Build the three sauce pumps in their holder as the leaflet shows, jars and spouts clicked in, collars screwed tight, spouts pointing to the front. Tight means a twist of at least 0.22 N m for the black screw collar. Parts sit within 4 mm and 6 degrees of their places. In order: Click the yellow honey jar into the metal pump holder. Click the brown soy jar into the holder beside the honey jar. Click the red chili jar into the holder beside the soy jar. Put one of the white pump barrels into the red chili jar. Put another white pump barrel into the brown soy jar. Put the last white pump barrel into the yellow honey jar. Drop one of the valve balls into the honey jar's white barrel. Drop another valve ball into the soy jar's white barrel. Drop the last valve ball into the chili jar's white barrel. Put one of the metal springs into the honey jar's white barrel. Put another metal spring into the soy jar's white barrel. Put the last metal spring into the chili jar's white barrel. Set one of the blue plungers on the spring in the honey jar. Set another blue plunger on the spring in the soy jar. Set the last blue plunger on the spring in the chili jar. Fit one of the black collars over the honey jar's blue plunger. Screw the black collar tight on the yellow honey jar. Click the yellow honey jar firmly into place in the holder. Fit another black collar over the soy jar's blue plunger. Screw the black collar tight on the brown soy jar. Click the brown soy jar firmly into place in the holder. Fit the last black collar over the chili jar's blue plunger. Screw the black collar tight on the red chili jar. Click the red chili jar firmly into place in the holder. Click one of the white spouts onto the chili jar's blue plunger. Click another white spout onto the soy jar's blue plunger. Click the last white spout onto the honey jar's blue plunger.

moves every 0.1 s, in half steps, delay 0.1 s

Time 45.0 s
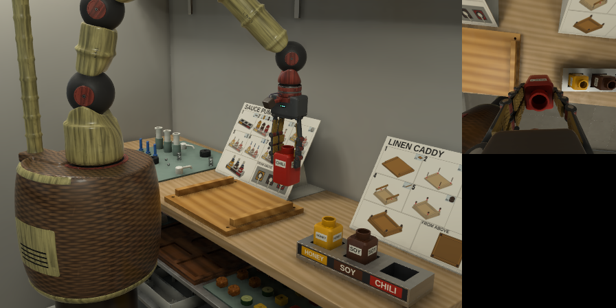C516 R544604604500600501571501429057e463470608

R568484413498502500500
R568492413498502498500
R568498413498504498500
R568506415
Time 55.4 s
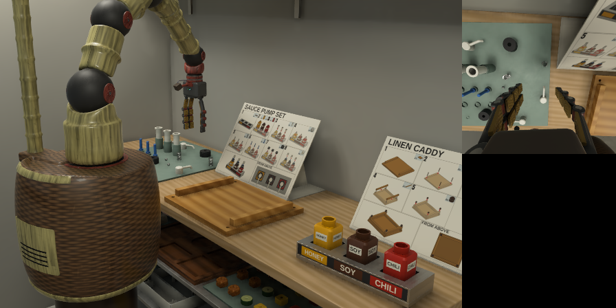C516 R463620778500600499567499426076e433495695

R445496594
R445496594
R445496594
R447496592502500500500
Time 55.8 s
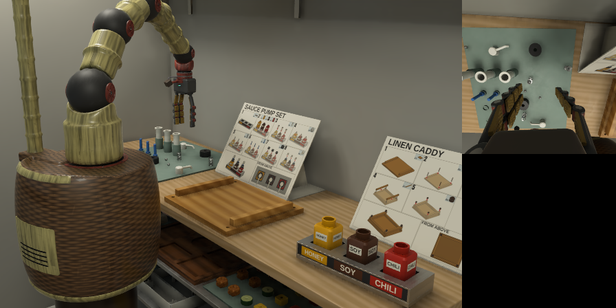C516 R451620799500600499567499426076e427508707

R450506587
R457518573
R475534542
R493540512
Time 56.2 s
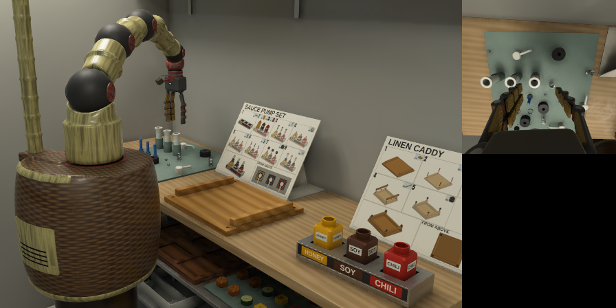C516 R441623817500600499567499426076e423525717

R502528494
hold
hold
hold
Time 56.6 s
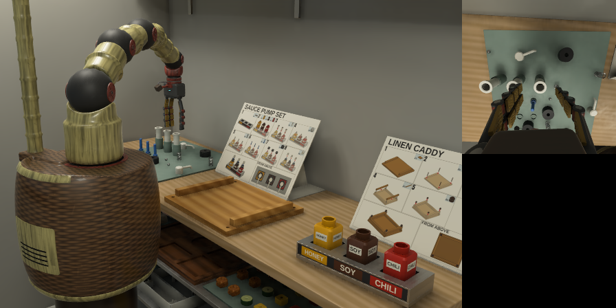C516 R441628817500600500567500426076e423527717

hold
hold
R502496494
R505494492
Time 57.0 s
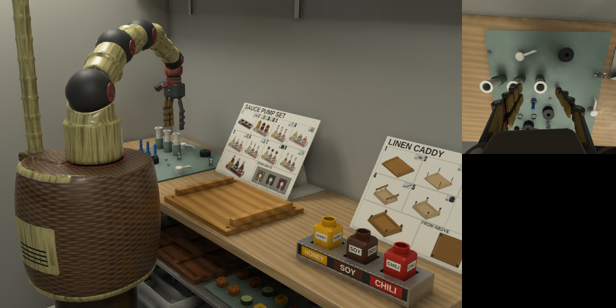C516 R441628818500600500567500426076e424527717

R505494492
hold
hold
hold
